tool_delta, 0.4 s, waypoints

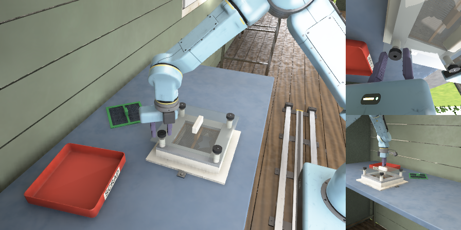R -17 487 597, 0 100 0, 98 0 18, 35. Base. Camera 585, 0 58 81, 100 0 0

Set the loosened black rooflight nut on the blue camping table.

R487494500500500600500 B500500500
